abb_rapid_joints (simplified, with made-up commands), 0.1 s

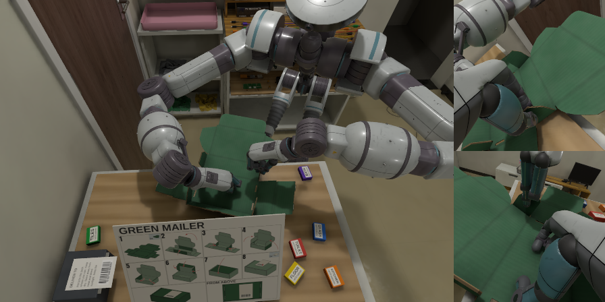R joints 108 42 -64 93 115 -93 -48, 677 -131 14, -28 -7 -96, -27 96 1, 36, tips 30 17 133, 25 92 135, 9 55 93. L joints 133 45 -89 124 94 -54 0, 591 -17 67, 2 0 -100, -19 98 0, 0, tips 22 -48 153, 25 -64 155, 9 -54 85. Torso joints 240. Base. Camera 1091 73 818, -56 -24 -79, -40 91 1
T_ROB_R: MoveAbsJ [107.6,42.3,-63.7,93.5,115.3,-93.2,-48.1], v10, fine, tool0;
T_ROB_R: g_MoveTo 35.9;
T_ROB_R: Set_thumb [29.5,16.9,133.2];
T_ROB_R: Set_index [24.5,91.7,134.8];
T_ROB_R: Set_middle [8.7,54.5,92.6];
T_ROB_L: MoveAbsJ [132.6,45.4,-89.4,124.3,93.7,-54.3,-0.1], v10, fine, tool0;
T_ROB_L: g_MoveTo 0.0;
T_ROB_L: Set_thumb [22.2,-47.5,152.8];
T_ROB_L: Set_index [25.1,-64.1,154.7];
T_ROB_L: Set_middle [8.7,-53.7,85.4];
Set_torso [239.9];
Set_base [0.0,0.0,0.0];

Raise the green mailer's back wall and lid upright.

T_ROB_R: MoveAbsJ [106.9,42.2,-64.4,93.2,114.6,-93.0,-48.5], v60, fine, tool0;
T_ROB_R: g_MoveTo 45.5;
T_ROB_R: Set_thumb [28.6,12.6,132.9];
T_ROB_R: Set_index [21.7,103.9,139.6];
T_ROB_R: Set_middle [8.7,54.5,92.7];
T_ROB_L: MoveAbsJ [131.5,44.8,-88.6,120.4,97.7,-55.2,-4.2], v200, fine, tool0;
T_ROB_L: Set_thumb [25.0,-76.6,140.7];
T_ROB_L: Set_index [31.2,-35.9,140.5];
T_ROB_L: Set_middle [8.7,-53.9,82.0];
